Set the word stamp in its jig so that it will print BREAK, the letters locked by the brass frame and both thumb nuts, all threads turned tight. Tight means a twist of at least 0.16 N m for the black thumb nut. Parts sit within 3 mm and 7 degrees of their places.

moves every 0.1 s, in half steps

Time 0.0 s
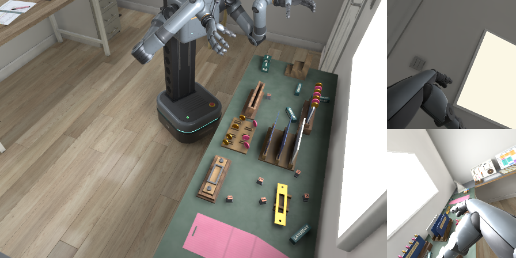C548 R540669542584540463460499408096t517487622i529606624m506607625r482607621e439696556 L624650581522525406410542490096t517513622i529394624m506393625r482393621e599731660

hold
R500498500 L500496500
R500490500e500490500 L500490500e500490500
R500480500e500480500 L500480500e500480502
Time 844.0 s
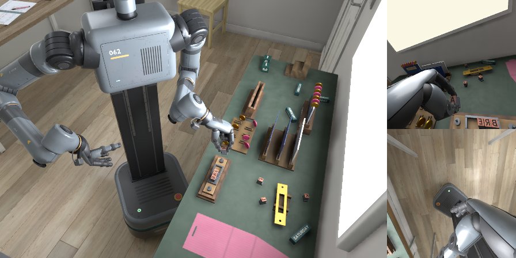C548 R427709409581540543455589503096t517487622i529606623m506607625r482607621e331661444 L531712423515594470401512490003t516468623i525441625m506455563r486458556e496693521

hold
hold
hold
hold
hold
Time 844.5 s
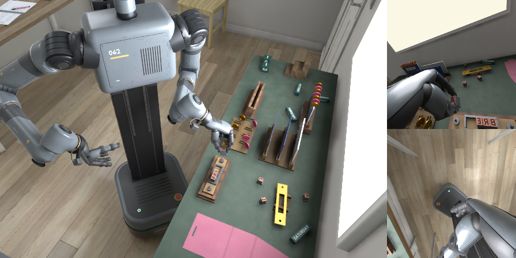C548 R427709409581540543455589503096t517487622i529606623m506607625r482607621e331661445 L530712422514594470401512491003t516468623i525441625m506455563r486458556e496693521

L506498509500496500500
L513496520502494500500
L516498525502492500500
L514502524500492500500
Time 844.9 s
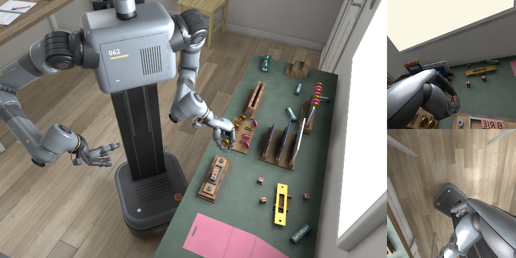C548 R427709409581540543455589503096t517487622i529606623m506607625r482607621e331661445 L533711425516594471402512487003t516468623i525441625m506455563r486458556e495692523

L509502514
hold
hold
hold
B500500495
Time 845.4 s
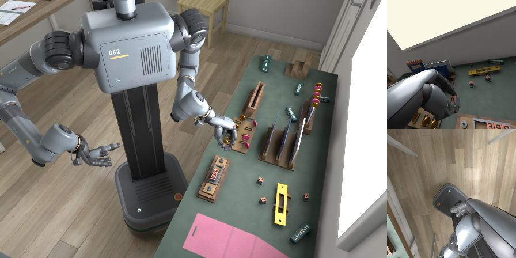C548 R427709409581540543455589503096t517487622i529606623m506607625r482607621e331661445 L534712427516594471402512485003t516468623i525441625m506455563r486458556e495691524

B500500480
L498500500 B500500461
R498500500 L498500498 B500500449
R496500501 B500500449
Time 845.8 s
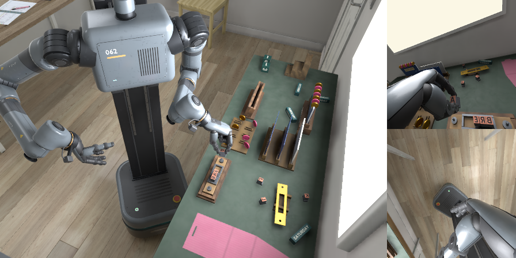C548 R419709411585540535455589508096t517487622i529606623m506607625r482607621e328661456 L528712418513594470401512495003t516468623i525441625m506455563r486458556e498692519

B500500460
B500500478
R504500499 L502500502
hold
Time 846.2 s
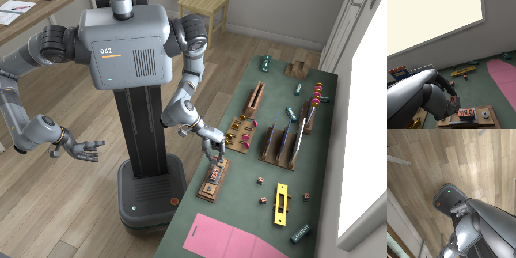C548 R413709413588540528456589511096t517487622i529606623m506607625r482607621e326661465 L522712411511594469401512503003t516468623i525441625m506455563r486458556e501692514

hold
hold
hold
L500500502
